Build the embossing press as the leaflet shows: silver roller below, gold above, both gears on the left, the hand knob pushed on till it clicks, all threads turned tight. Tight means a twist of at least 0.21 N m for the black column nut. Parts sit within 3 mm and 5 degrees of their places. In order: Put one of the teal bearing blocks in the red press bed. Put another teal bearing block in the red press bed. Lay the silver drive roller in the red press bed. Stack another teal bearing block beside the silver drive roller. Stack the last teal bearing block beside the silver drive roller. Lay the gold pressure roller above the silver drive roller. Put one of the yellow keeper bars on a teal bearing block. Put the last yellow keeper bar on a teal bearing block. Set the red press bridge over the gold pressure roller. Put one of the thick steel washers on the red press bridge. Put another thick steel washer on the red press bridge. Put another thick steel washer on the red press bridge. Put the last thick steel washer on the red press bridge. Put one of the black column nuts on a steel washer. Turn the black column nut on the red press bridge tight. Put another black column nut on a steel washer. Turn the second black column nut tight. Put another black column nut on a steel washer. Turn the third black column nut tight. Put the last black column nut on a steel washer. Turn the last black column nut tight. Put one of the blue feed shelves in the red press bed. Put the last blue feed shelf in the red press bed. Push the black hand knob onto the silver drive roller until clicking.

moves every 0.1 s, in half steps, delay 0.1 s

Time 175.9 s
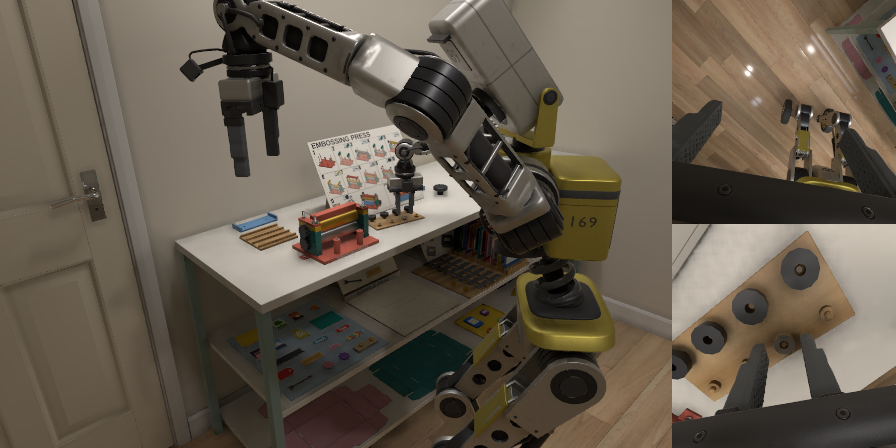C522 R550651629500600500600500509032e617577608 L467550430500600500525500597110e526524401

R500516500
R500504500
hold
R500500500500500500478
R500500500
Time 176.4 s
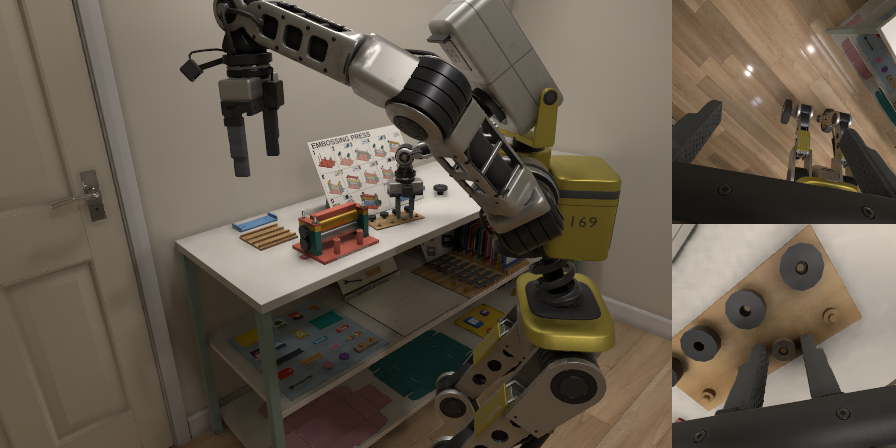C522 R550654629500600501600500509032e616577608 L467550430500600500525500597110e526524401

hold
hold
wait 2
R500480500
R496458498500498500500
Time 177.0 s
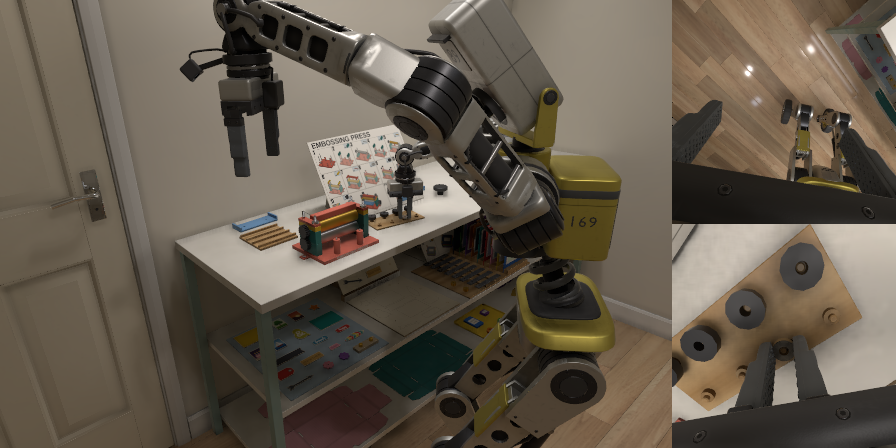C522 R550654629500600501600500509019e616577608 L467550430500600500525500597110e526524401

R477438487500494500500
R457426475498490500500
R434428460498484498500
R422434450500482498500
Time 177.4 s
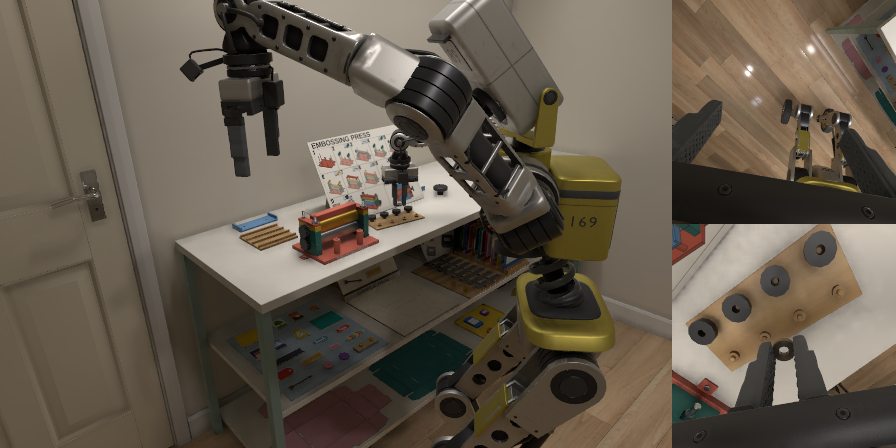C522 R544639625500600500599500514019e615577608 L467550430500600500525500597110e526524401

R414438445500482500500
R414440445500480500500
R412446443500478500500
R409454440498478500500e410480493
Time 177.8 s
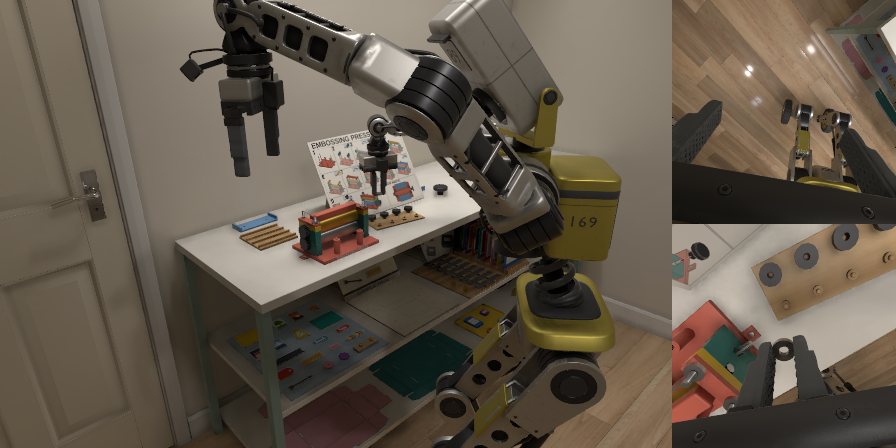C522 R525626612500600501596500529019e599575610 L467550430500600500525500597110e526524401

R405462440498478502500
R403470440500478502500
R401482437500478500500
R401492435500478500500
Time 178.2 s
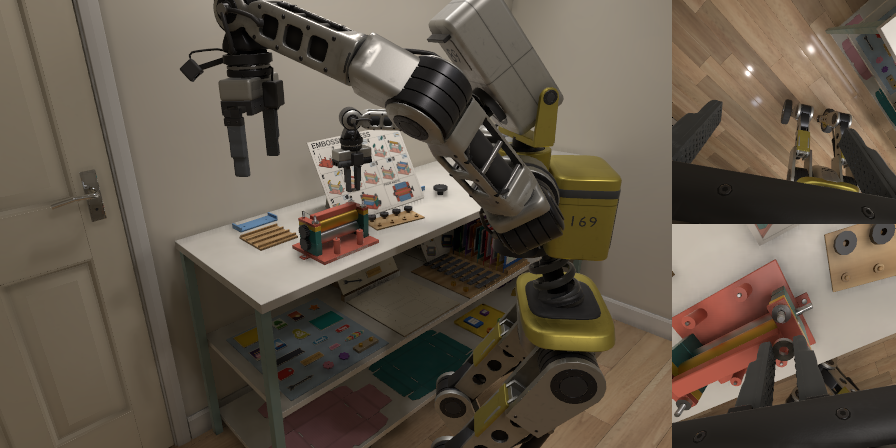C522 R504618599500600500589500545019e578572607 L467550430500600500525500597110e526524401

R401504435500478502500
R403512438500480502500
R407516440500484502500
R414516445502486502500
